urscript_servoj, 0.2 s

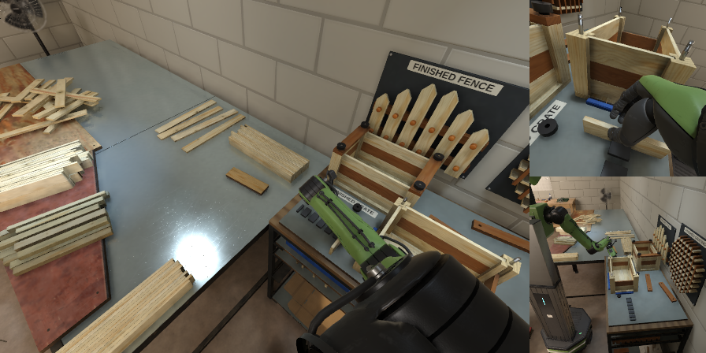R joints 7 34 74 -112 162, 321 -533 917, 7 -40 -92, -98 -21 1, 14, tips 15 32 124, 24 61 125, 6 62 125, -10 40 66. Torso joints 876. Base. Head -35 47. Camera 115 -46 1632, 56 -39 -73, -58 -82 0
servoj([0.1255, 0.5952, 1.2834, -1.9522, 2.8271])
rq_move(217)
set_thumb([0.015, 0.032, 0.124])
set_index([0.024, 0.061, 0.125])
set_middle([0.006, 0.062, 0.125])
set_ring([-0.010, 0.040, 0.066])
set_torso([0.876])
set_base([0.000, 0.000, 0.0000])
set_head([-0.6136, 0.8189])

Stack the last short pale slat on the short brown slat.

servoj([0.1269, 0.5864, 1.2592, -1.9237, 2.8192])
rq_move(215)
set_thumb([0.015, 0.031, 0.124])
set_ring([-0.010, 0.040, 0.067])
set_base([0.000, 0.000, 0.0006])
